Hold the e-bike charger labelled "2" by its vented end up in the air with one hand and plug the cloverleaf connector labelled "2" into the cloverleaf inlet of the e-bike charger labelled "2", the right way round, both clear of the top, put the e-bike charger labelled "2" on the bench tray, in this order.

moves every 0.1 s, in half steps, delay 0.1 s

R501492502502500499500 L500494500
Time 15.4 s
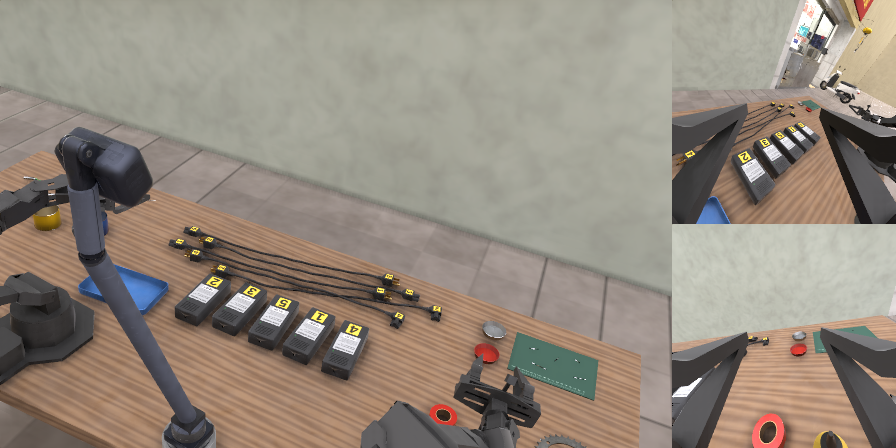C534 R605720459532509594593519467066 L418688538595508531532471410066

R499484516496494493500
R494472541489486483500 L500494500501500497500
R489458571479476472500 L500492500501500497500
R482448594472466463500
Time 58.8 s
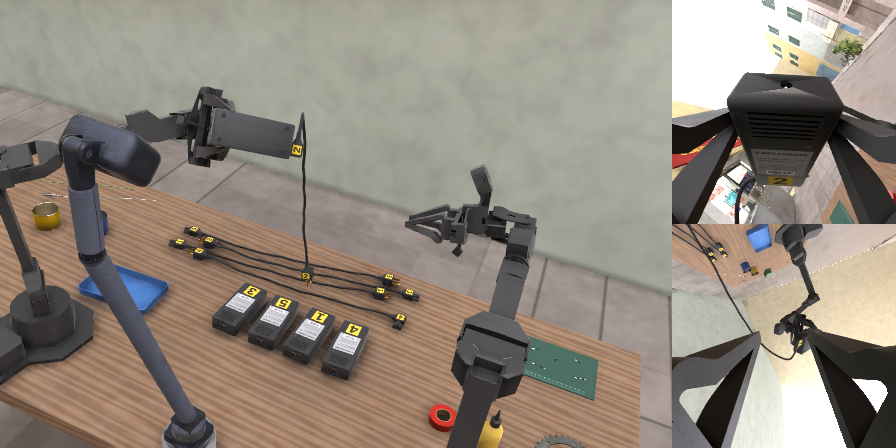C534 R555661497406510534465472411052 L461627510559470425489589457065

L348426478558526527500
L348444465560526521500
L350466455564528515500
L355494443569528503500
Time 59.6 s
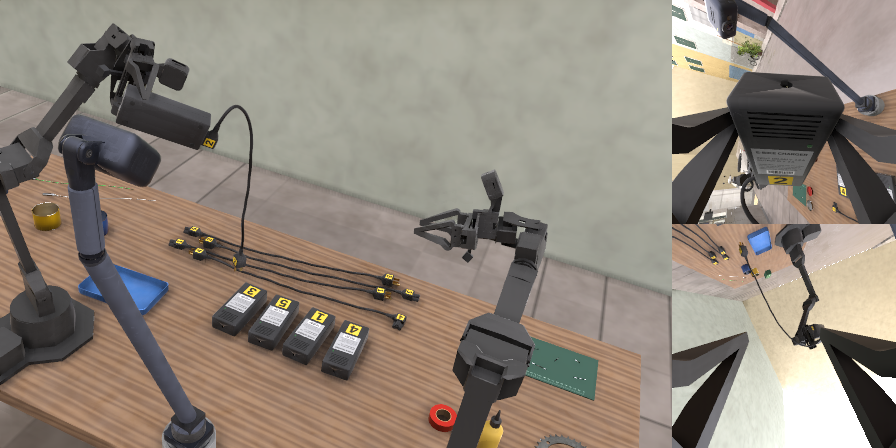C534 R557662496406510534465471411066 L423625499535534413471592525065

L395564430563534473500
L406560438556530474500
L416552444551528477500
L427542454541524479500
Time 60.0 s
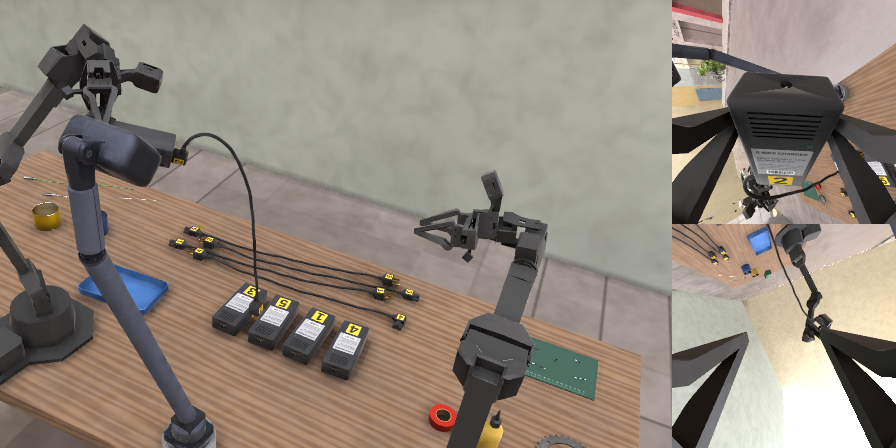C534 R557662496406510534465471411066 L410635490527556422487583555065

L438534462534520483500
L455520473522514487500
L469510482
hold
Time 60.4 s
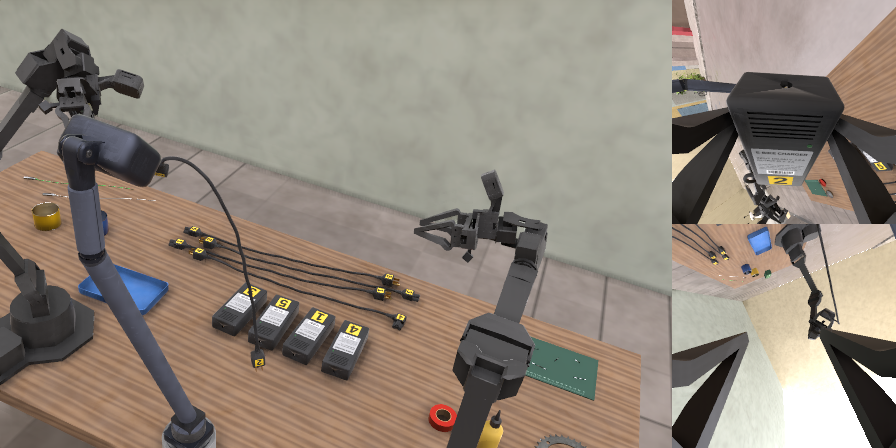C534 R557662496406510534465471411066 L404640486525566429494575566065

hold
L485494492503504492500
hold
hold
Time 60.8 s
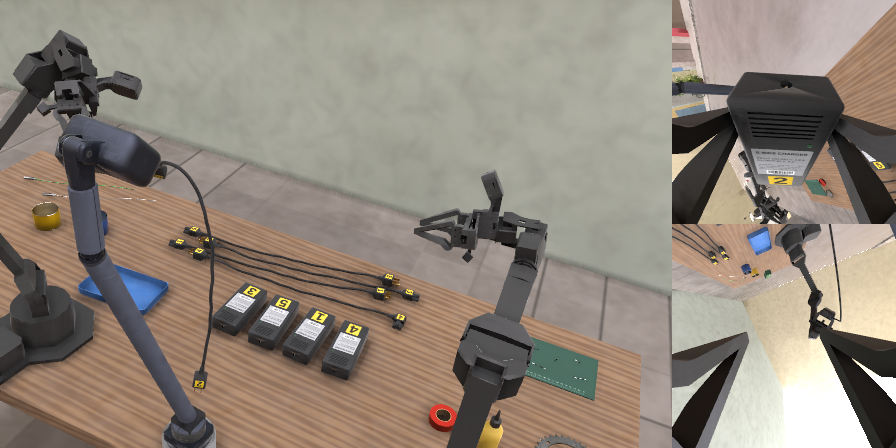C534 R557662496406510534465471411066 L404640487525566429494574567065

hold
hold
hold
hold
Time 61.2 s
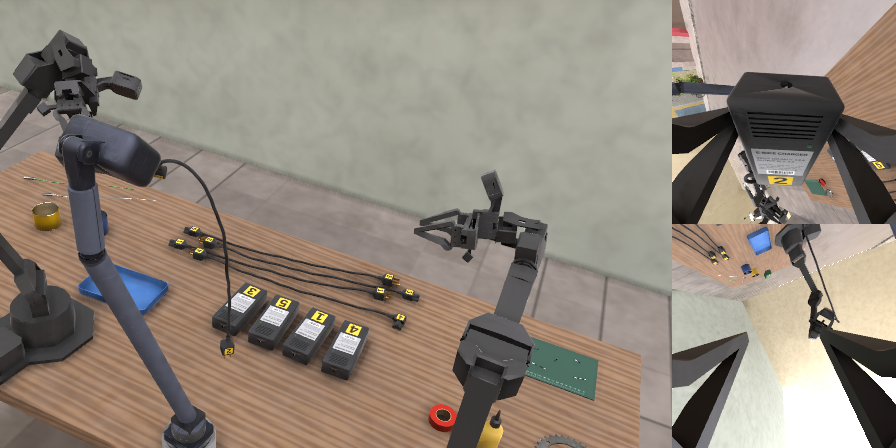C534 R557662496406510534465471411066 L404640487525566429494574567065

hold
hold
hold
hold
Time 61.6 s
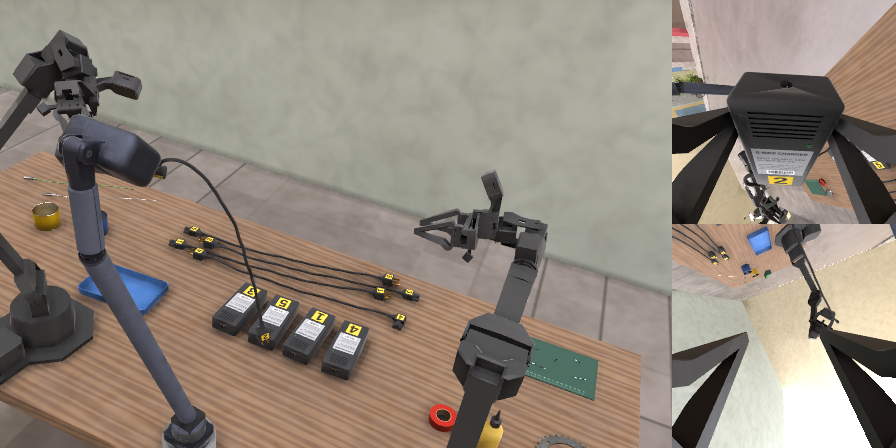C534 R557662496406510534465471411066 L404640487525566429494574567065

hold
hold
hold
hold
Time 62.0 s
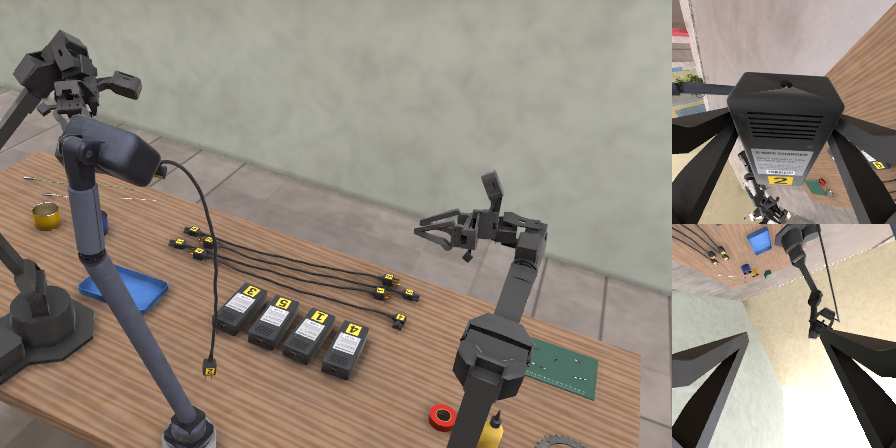C534 R557661496406510534465471411066 L404640487525566429494574567065

hold
hold
hold
hold
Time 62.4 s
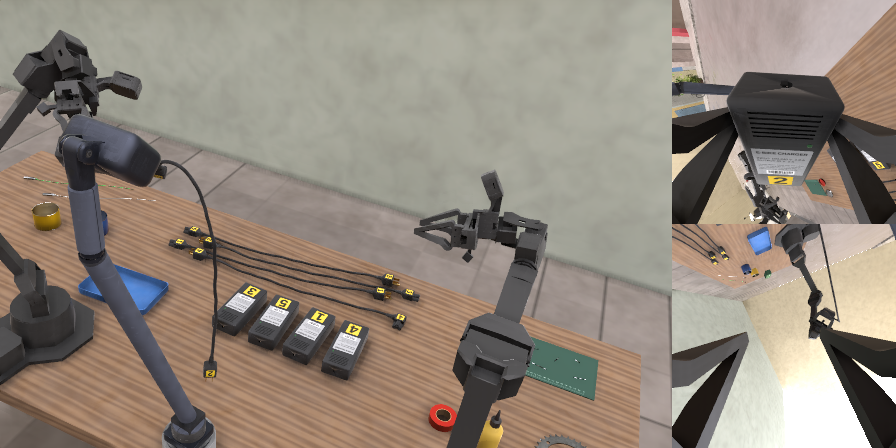C534 R557661496406510534465471411066 L404640487525566429494574567065

hold
hold
hold
hold
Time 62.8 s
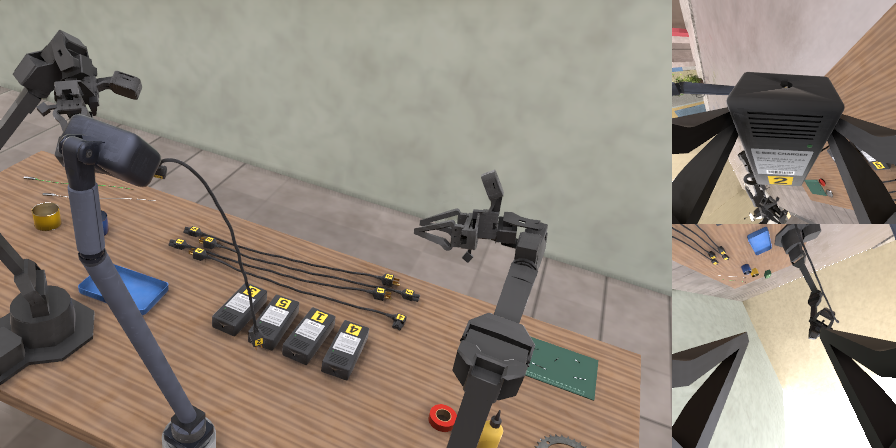C534 R557661496406510534465471411066 L404640487525566429494574567065

hold
hold
hold
hold
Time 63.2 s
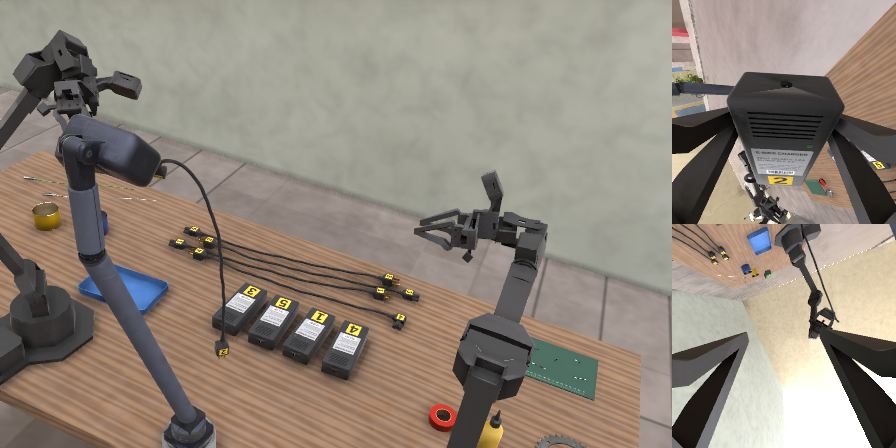C534 R557661496406510534465471411066 L404641487525566429494574567065

hold
hold
hold
hold
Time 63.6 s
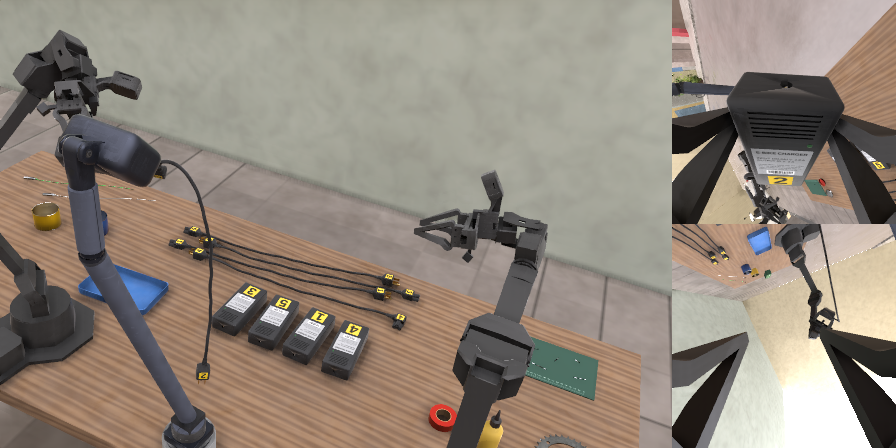C534 R557661496406510534465471411066 L404641487524566429494574567065

hold
hold
hold
hold
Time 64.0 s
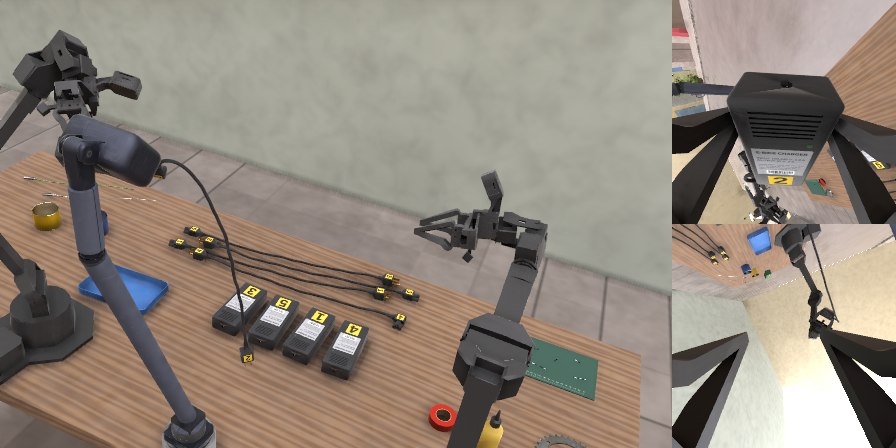C534 R557661496406510534465471411066 L404641487524566429494574567065

hold
hold
hold
hold
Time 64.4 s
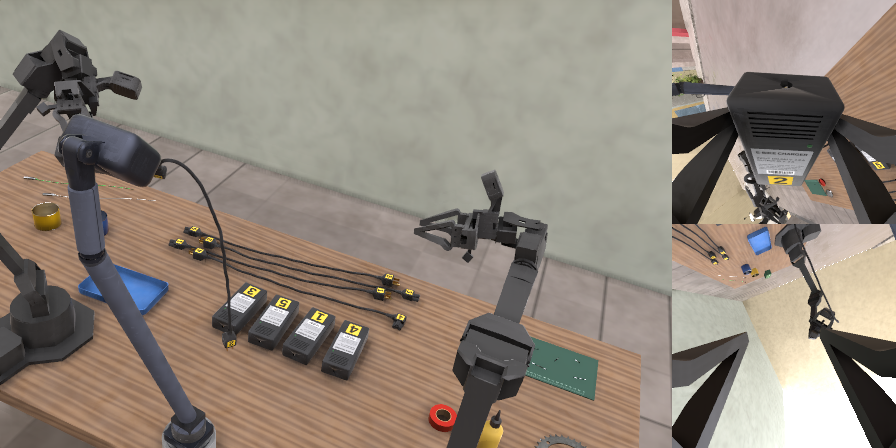C534 R557661496406510534465471411066 L404641487524566429494574567065

hold
hold
hold
hold
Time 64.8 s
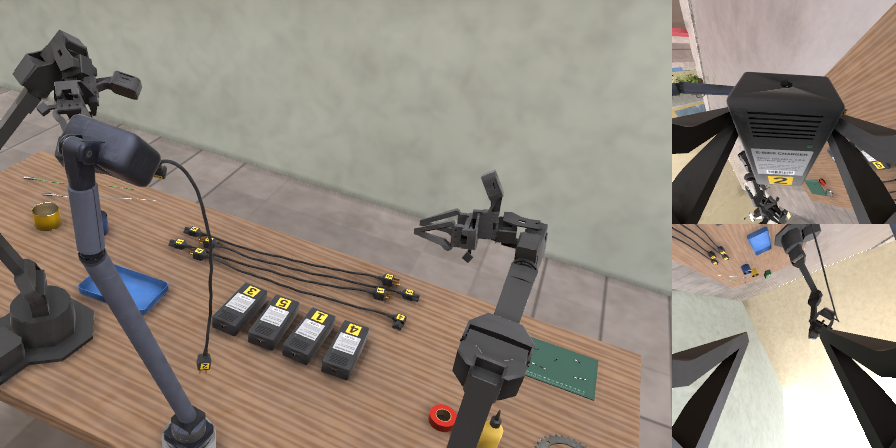C534 R557661496406510534465471411066 L404641487524566429494574567065

hold
hold
hold
hold
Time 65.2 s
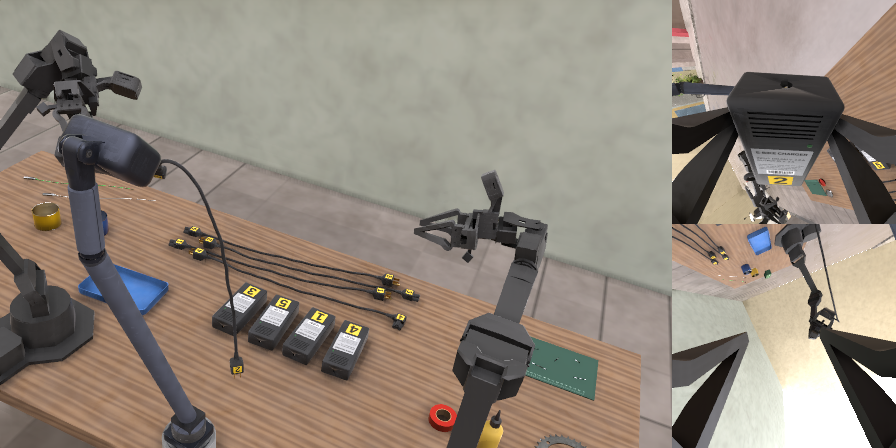C534 R557661496406510534465471411066 L404641487524566429494574567065

hold
hold
hold
hold
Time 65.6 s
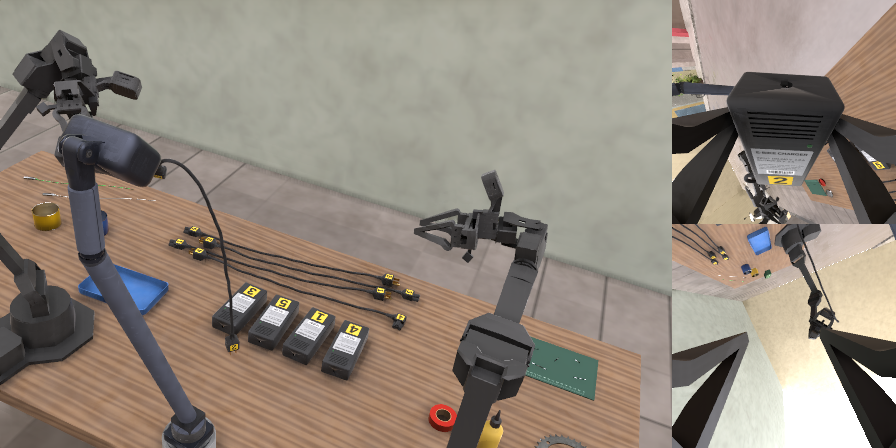C534 R557661496406510534465471411066 L404641487524566429494574567065

hold
hold
hold
hold
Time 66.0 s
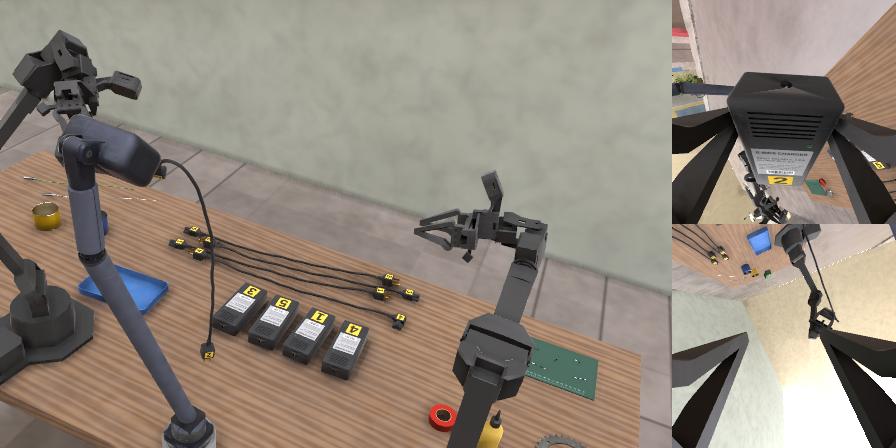C534 R557661496406510534465471411066 L404641487524566429494574567065

hold
hold
L487492491
hold
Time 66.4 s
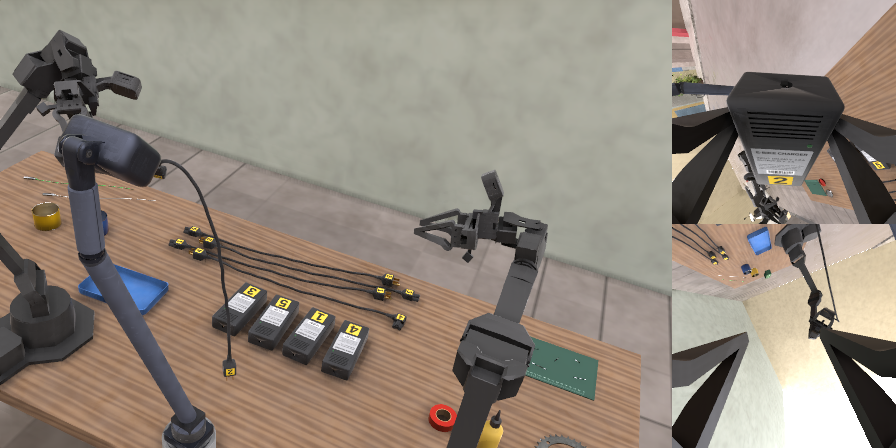C534 R557661496406510534465471411066 L404641487524566429494574567065

hold
hold
hold
hold
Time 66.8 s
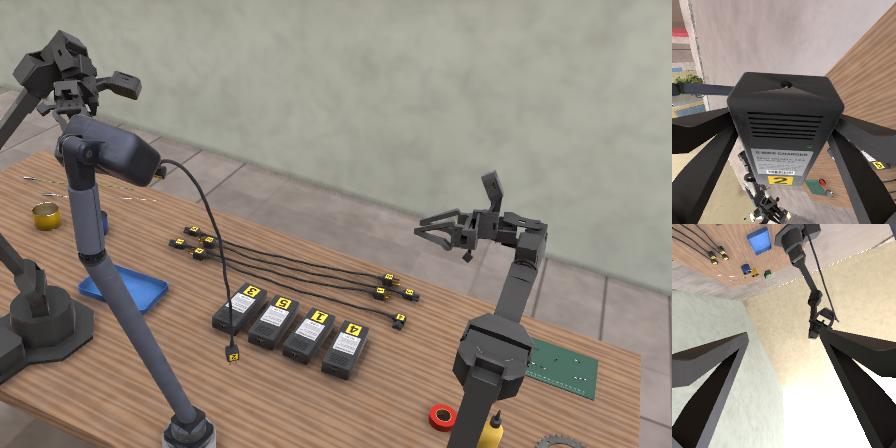C534 R557661496406510534465471411066 L404641486524566429494574567065

hold
hold
hold
hold
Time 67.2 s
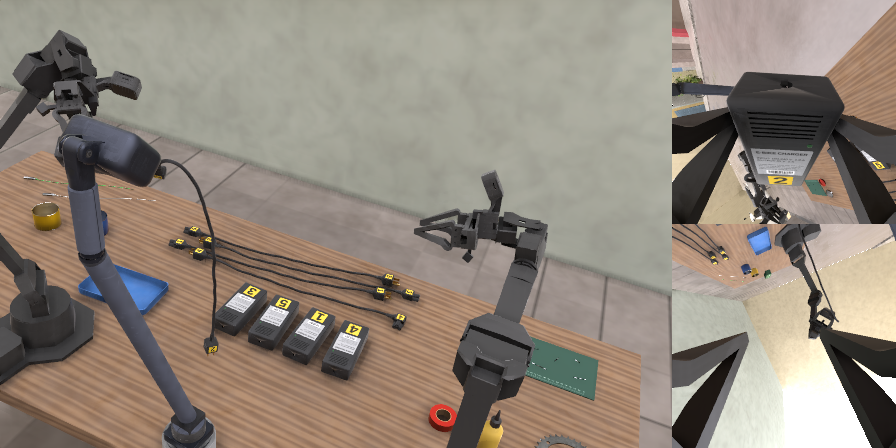C534 R557661496406510534465471411066 L404641486524566429494574567065

hold
hold
hold
hold
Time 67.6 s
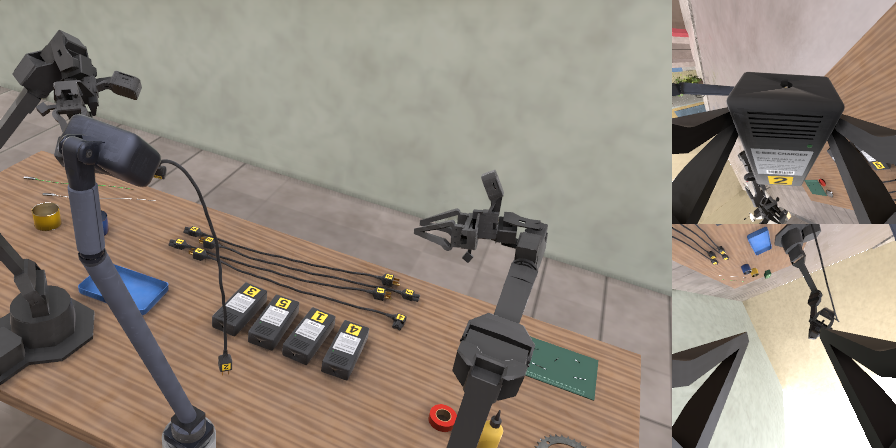C534 R557661496406510534465471411066 L404641486524566429494574567065

hold
hold
hold
hold
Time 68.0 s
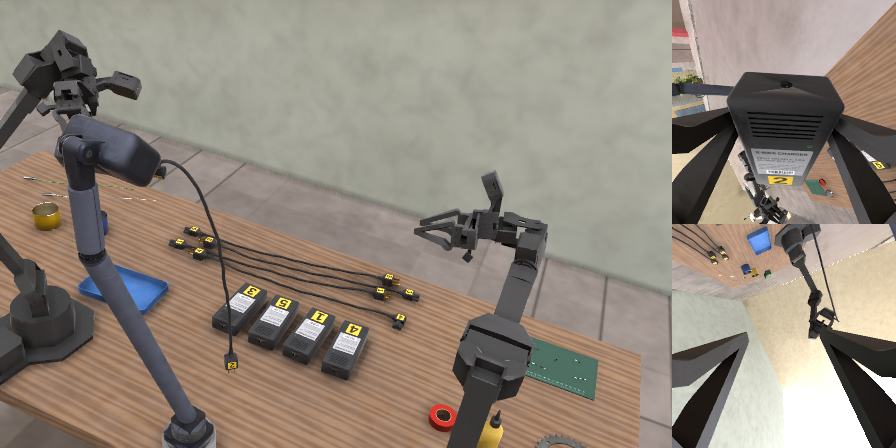C534 R557661496406510534465471411066 L404641486524566429494574567065

hold
hold
hold
hold
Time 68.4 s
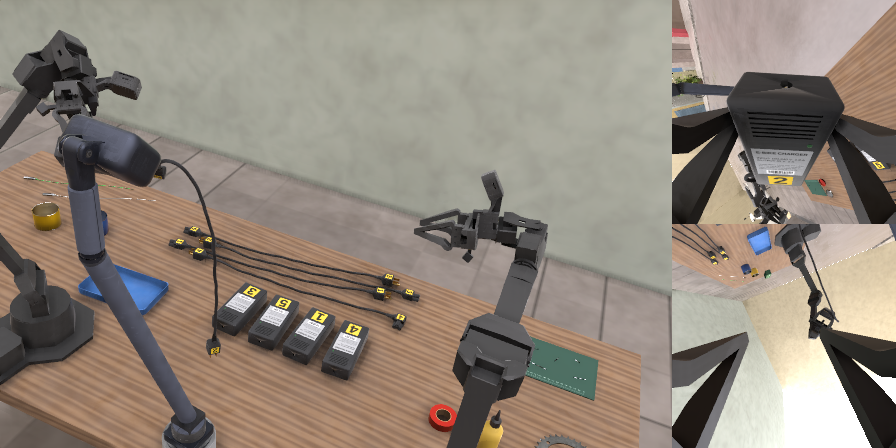C534 R557661496406510534465471411066 L404641486524566429494574567065

hold
L484520508508506489500
L482550527513508487500
L480586548524506481500
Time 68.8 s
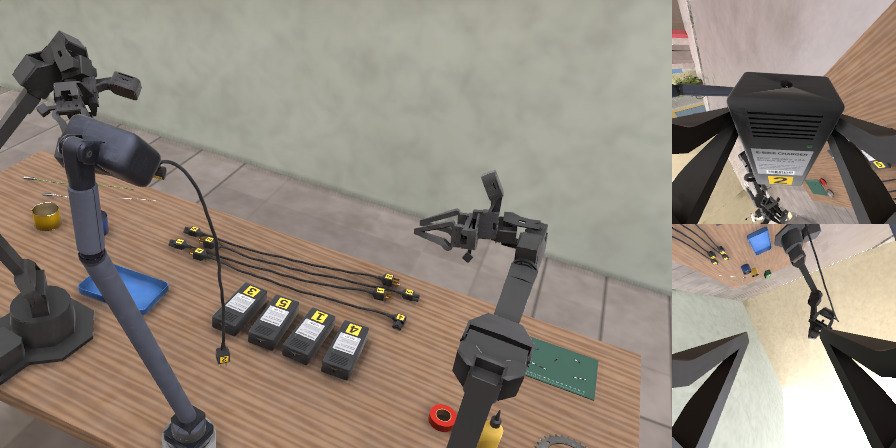C534 R557661496406510534465471411066 L404643488524568430497572569065

L479608560530502480500
L476622568535502480500
L472628573538506486500
L469630576531514491500
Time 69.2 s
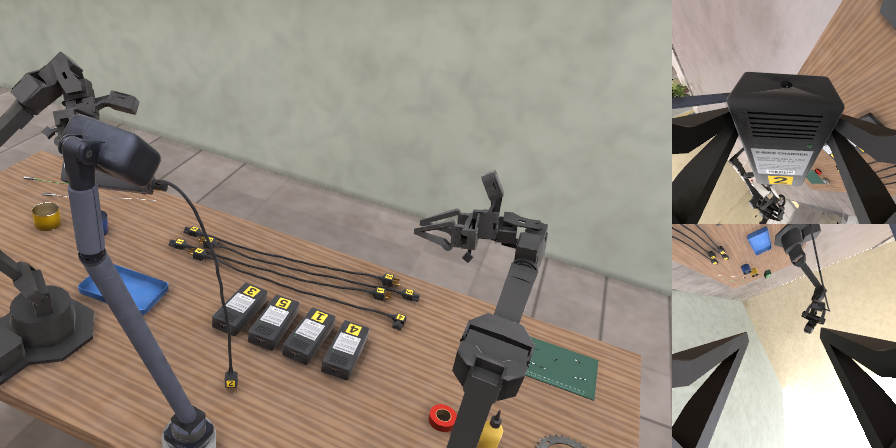C534 R557661496406510534465471411066 L401661499529576442505559580065

L465630578525518496500
L466632580523518497500
L471632580526514494500
L473632579529512492500
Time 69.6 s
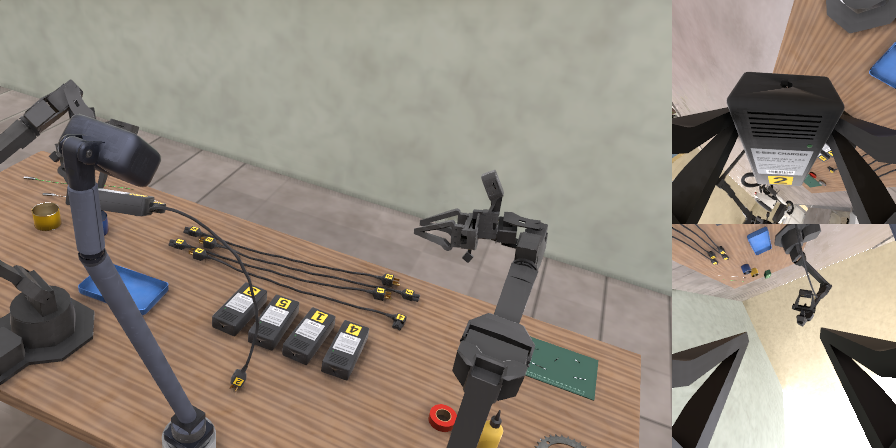C534 R557661496406510534465471411066 L397682512525583450515548587065

L475632580532510488500
L474634582531510491500
L476634586529510492500
L477634588529510492500
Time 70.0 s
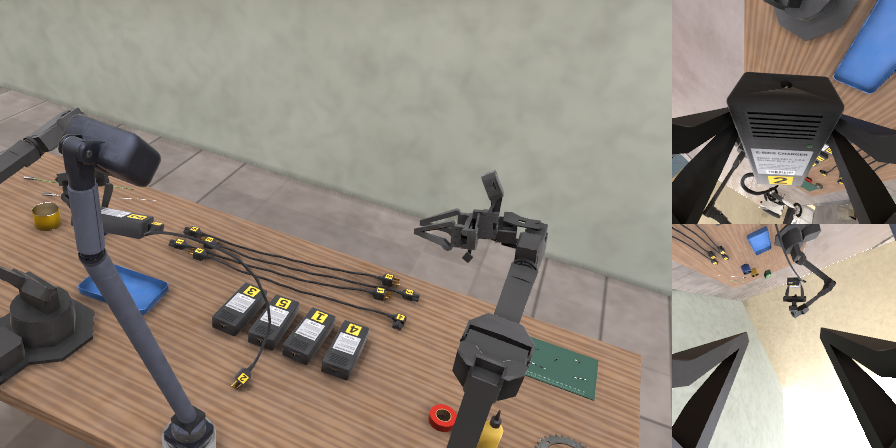C534 R557661496406510534465471411066 L394703525525589462523533592065

L477634588530510489500
L478634590529510490500
L475632589529510492500
L475626584528510493500
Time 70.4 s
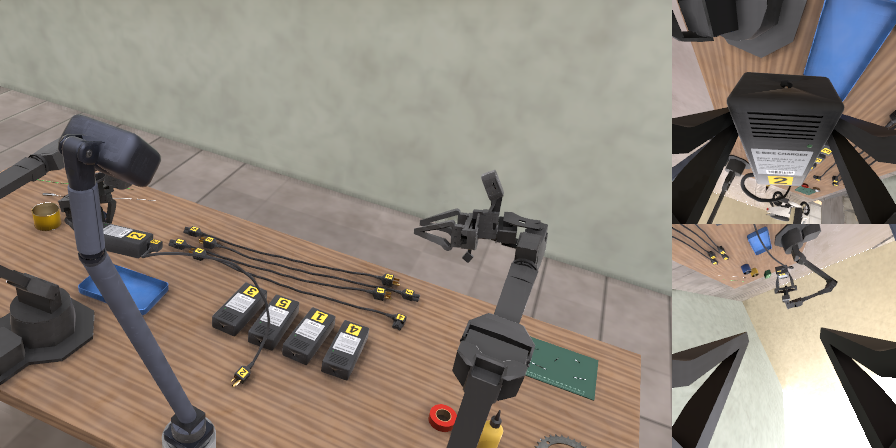C534 R557661496406510534465471411066 L390724538528593475531516594065

L475620580528510493500
L480608571525508492500
L484594562521506492500
L489574550516502492500
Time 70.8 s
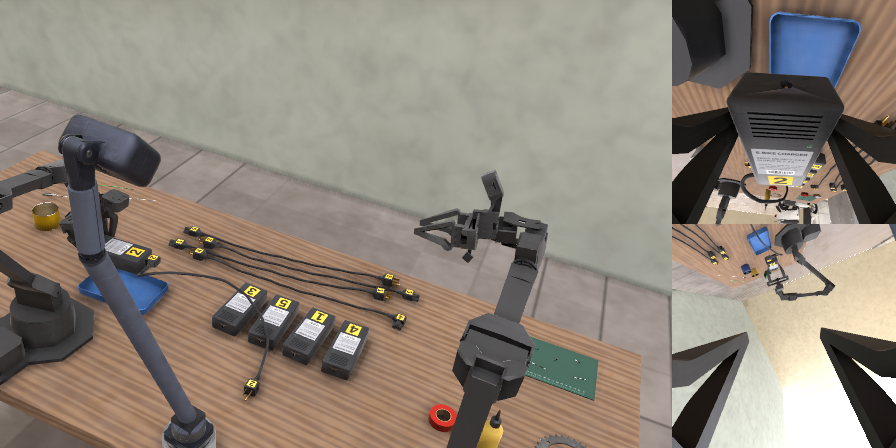C534 R557661496406510534465471411066 L386741550530594486537502593065

L493556539512502494500
L496536527
hold
hold
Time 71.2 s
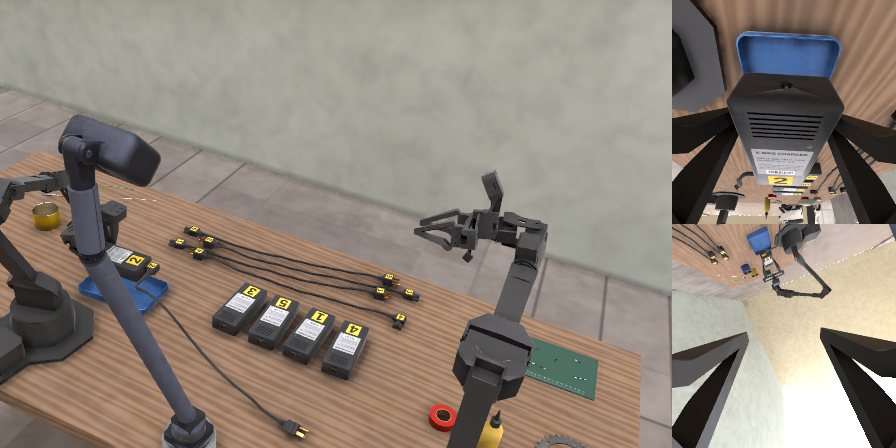C534 R557661495406510534465471411066 L385748555531595490539497592065

hold
hold
hold
hold
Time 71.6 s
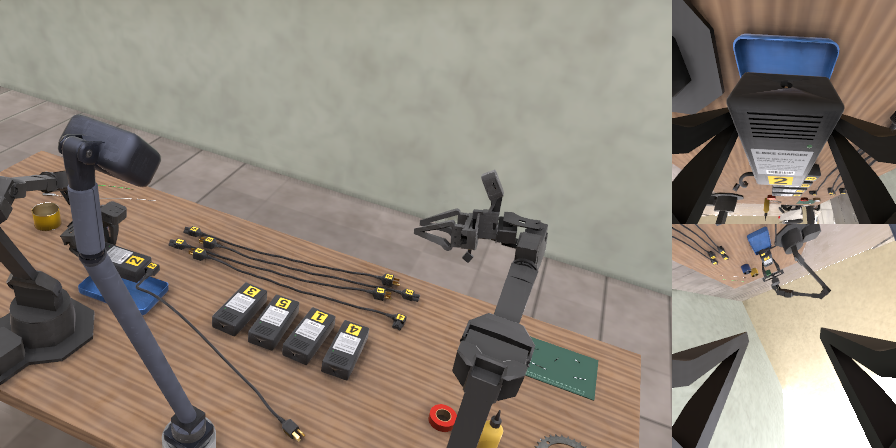C534 R557661495406510534465472411066 L385749555531595490538497592065

hold
L505514502
L505528502500500500500
L504546503498500501500
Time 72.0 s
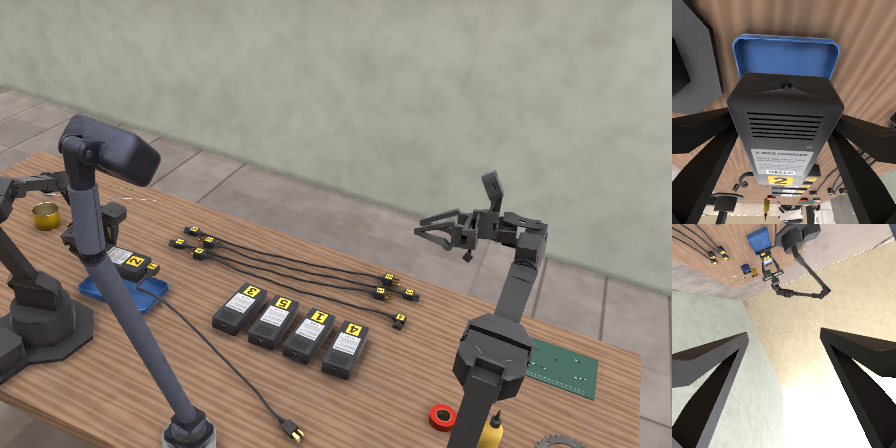C534 R557661495406510534465472411066 L385750555531595491538497592065

L504556503497500504500
L502558504
L502556504
L503548501498498501500
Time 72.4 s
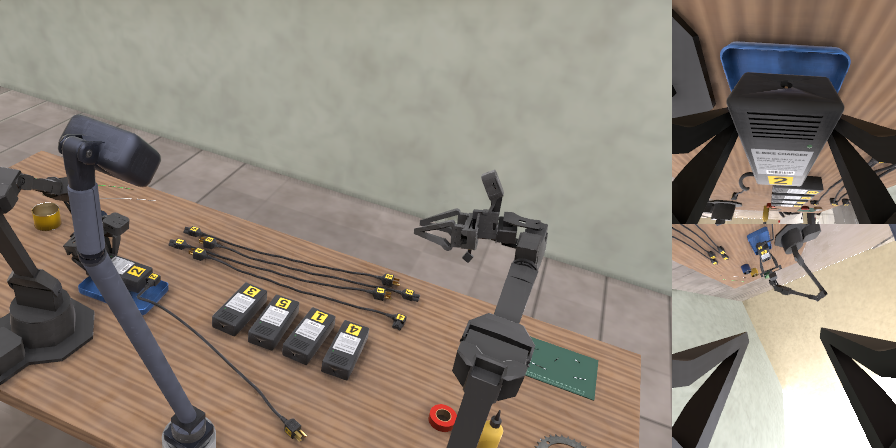C534 R557661495406510534465472411066 L385759555529595489539498592065

L503542501
L502534499
L502526499
hold
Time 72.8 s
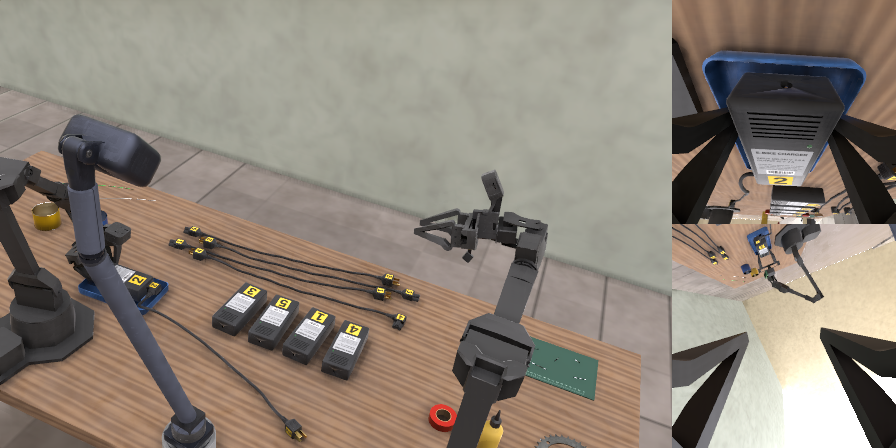C534 R557661495406510534465472411066 L385765555529595489538499592065

hold
hold
L503502501
hold
L503500501502500499510
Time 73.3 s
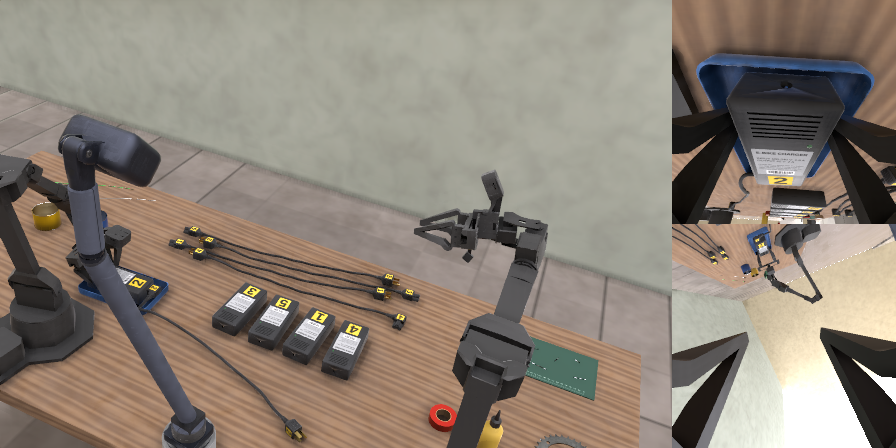C534 R557661495406510534465472411066 L385766555529595489538500593065

L504498503
L504494503504500498500
hold
L504494503
hold
L504492504
L504476507506500499500
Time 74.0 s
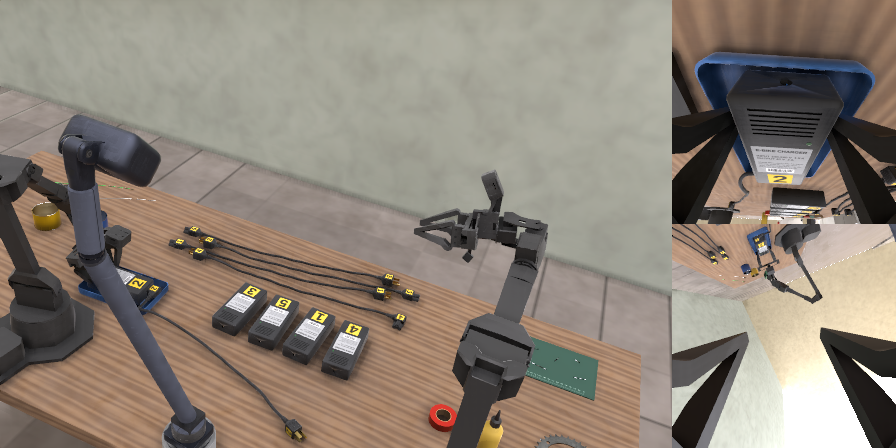C534 R557661495406510534465472411066 L385766555529595489538499593066

L503458510
L503432510
L503414510
L502400508
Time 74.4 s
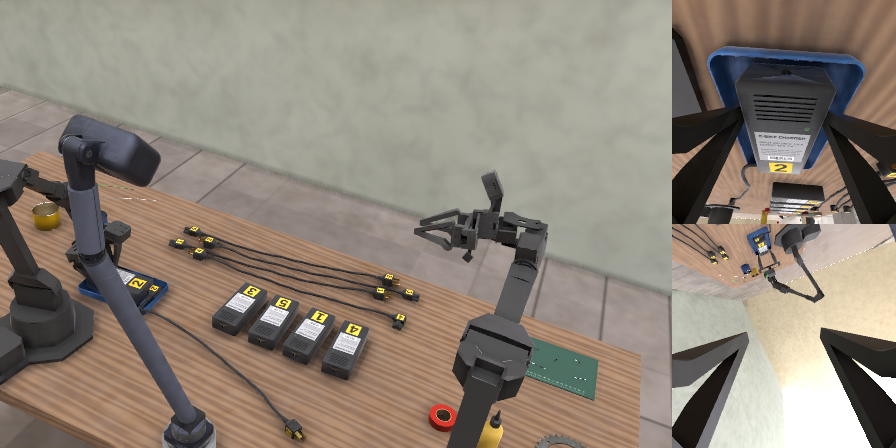C534 R557661495406510534465472411066 L385759555529595489537499593066

L502394508
L501396506
L500404504
L502416504
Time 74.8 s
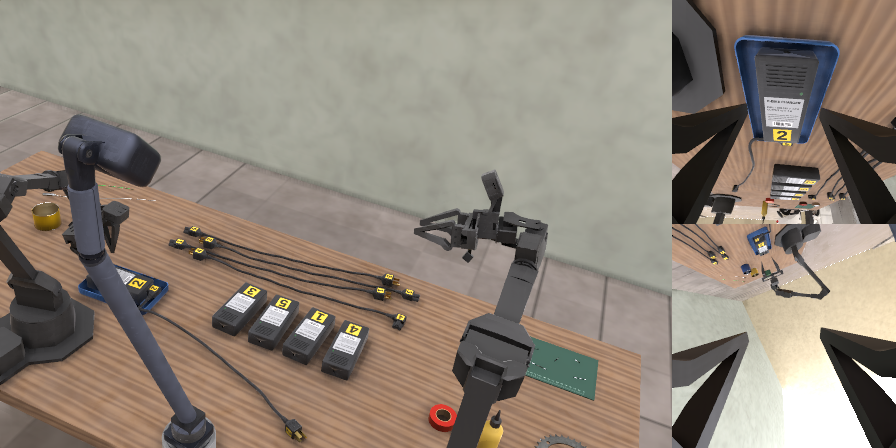C534 R557661495406510534465472411066 L385746555529595489538499593066

L500428504
L500448504506500499500
hold
hold
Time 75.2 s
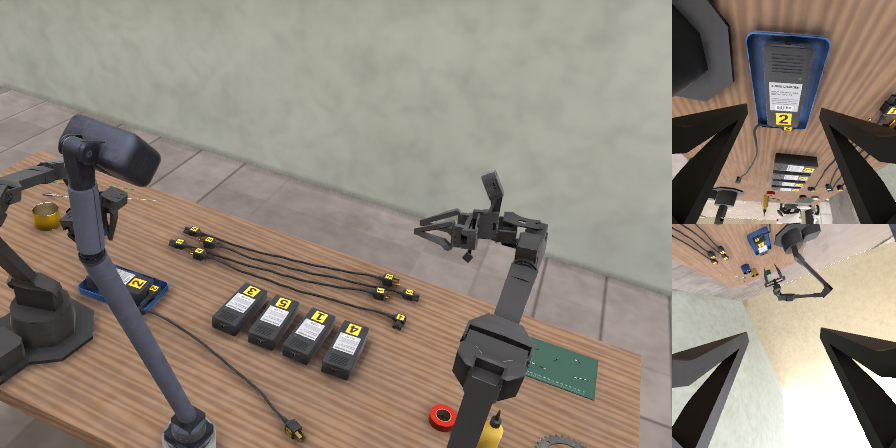C534 R557661495406510534465472411066 L385738555529595489538499593066

hold
L501484506
hold
hold
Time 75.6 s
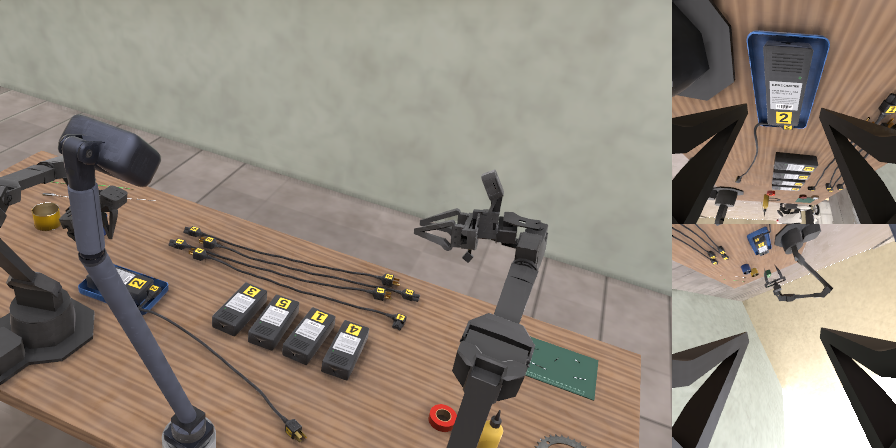C534 R557661495406510534465472411066 L385738555529595489538499593066

hold
hold
hold
hold
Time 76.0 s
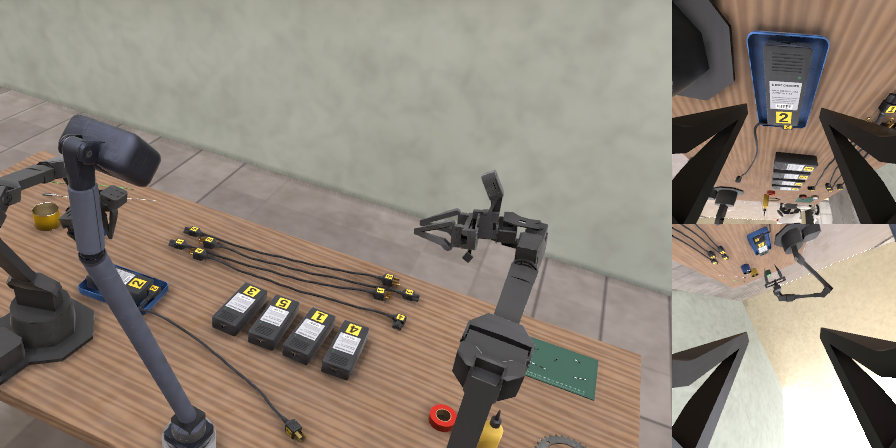C534 R557661495406510534465472411066 L385738555529595489538499593066

done
